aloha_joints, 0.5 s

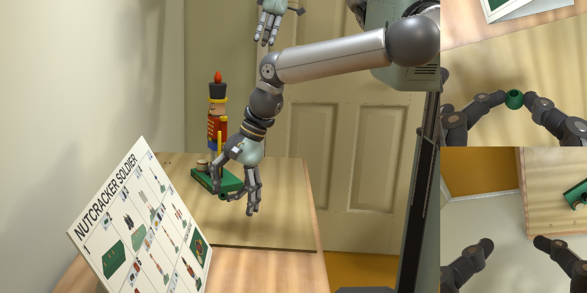R joints 150 37 -117 128 -73 30 98, 441 -178 386, 23 -5 -97, 20 98 0, 44, tips 0 -32 145, 23 103 129, 0 30 146, -23 102 130. L joints 95 62 -111 101 -57 -16 -81, 596 381 103, 38 4 -93, 83 -46 32, 17, tips 0 19 145, 23 -78 145, 0 -15 146, -23 -77 145. Torso joints 773. Base. Camera 668 1479 590, -5 -95 -32, -100 5 2
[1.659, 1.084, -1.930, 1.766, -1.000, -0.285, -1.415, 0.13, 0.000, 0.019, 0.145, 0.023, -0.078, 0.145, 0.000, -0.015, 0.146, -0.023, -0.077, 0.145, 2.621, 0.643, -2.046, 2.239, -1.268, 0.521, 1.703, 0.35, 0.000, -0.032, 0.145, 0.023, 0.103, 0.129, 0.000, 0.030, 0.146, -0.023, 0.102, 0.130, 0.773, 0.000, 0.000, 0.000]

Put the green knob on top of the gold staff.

[1.562, 1.173, -1.822, 1.593, -0.762, 0.403, -1.384, 0.01, 0.000, 0.004, 0.139, 0.023, -0.078, 0.145, 0.000, 0.005, 0.138, -0.023, -0.077, 0.145, 2.622, 0.642, -2.046, 2.237, -1.269, 0.522, 1.701, 0.35, 0.000, -0.031, 0.145, 0.023, 0.103, 0.129, 0.000, 0.030, 0.146, -0.023, 0.103, 0.129, 0.772, 0.000, 0.000, 0.000]
